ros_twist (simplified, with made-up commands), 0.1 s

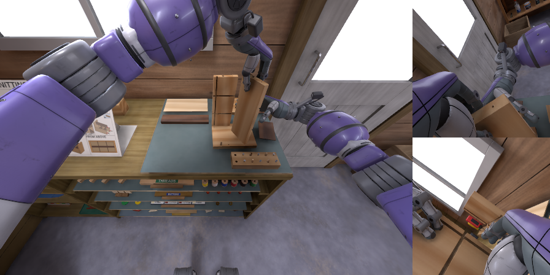R 546 -153 202, -50 87 0, 87 50 1, 96, tips 15 -12 123, 21 104 125, 4 106 125, -13 107 122. L 547 -134 292, -1 1 -100, -50 87 1, 10, tips 15 -34 124, 25 -58 125, 7 -59 125, -10 -43 56. Base. Head 0 49. Camera 160 0 501, 66 0 -76, 0 -100 0

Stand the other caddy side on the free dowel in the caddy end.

right_twist: {linear: {x: 0.020, y: -0.037, z: -0.001}, angular: {x: 0.00, y: 0.00, z: 0.00}}
right_gripper: {position: 0.096}
right_thumb: {thumb_x: 0.000, thumb_y: 0.000, thumb_z: 0.000}
right_index: {index_x: 0.000, index_y: 0.000, index_z: 0.000}
right_middle: {middle_x: 0.000, middle_y: 0.000, middle_z: 0.000}
right_ring: {ring_x: 0.000, ring_y: 0.000, ring_z: 0.000}
left_twist: {linear: {x: 0.000, y: 0.000, z: 0.000}, angular: {x: 0.00, y: 0.00, z: 0.00}}
left_gripper: {position: 0.000}
left_thumb: {thumb_x: 0.000, thumb_y: 0.000, thumb_z: 0.000}
left_index: {index_x: 0.000, index_y: 0.000, index_z: 0.000}
left_middle: {middle_x: 0.000, middle_y: 0.000, middle_z: 0.000}
left_ring: {ring_x: 0.000, ring_y: 0.000, ring_z: 0.000}
cmd_vel: {linear: {x: 0.000, y: 0.000}, angular: {z: 0.00}}
head: {pan: 0.00, tilt: 0.00}
